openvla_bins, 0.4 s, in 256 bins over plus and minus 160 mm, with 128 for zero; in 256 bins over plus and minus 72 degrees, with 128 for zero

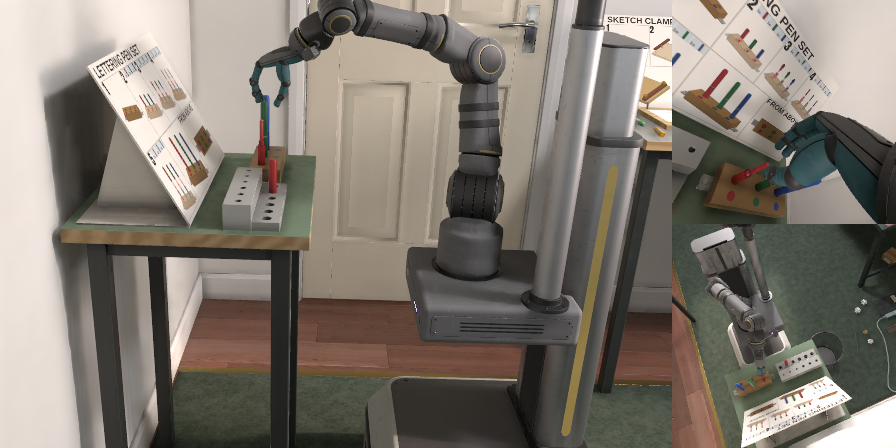R -130 -241 1424, -16 88 45, -92 -30 26, 24, tips 12 21 104, 18 58 106, 3 58 106. Base. Camera 472, 4 -93 -37

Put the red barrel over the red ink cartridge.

133 140 100 128 105 113 74 128 128 128 128 128 128 128 128 128 128 128 128
